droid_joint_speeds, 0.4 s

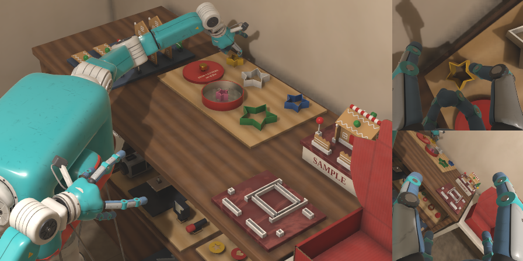R joints 29 74 16 141 117 -51 92, 310 -174 323, 32 91 -28, 94 -34 -5, 126, tips 0 -73 123, 72 0 123, 0 72 123, -72 0 123. L joints -14 72 41 69 -128 76 -66, 269 877 67, 26 47 -84, 87 -49 0, 50, tips 0 31 123, 73 0 123, 0 -32 123, 17 0 79. Torso joints 397. Camera 813 -1088 1204, -27 76 -59, 95 31 -3

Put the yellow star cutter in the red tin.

[0.00, 0.00, -0.01, 0.00, 0.00, 0.00, 0.00, 0.00, 0.000, 0.000, 0.000, 0.000, 0.000, 0.000, 0.000, 0.000, 0.000, 0.000, 0.000, 0.000, 0.04, 0.02, -0.03, -0.09, 0.01, -0.03, -0.04, 0.60, 0.000, 0.000, 0.000, 0.000, 0.000, 0.000, 0.000, 0.000, 0.000, 0.000, 0.000, 0.000, 0.000]
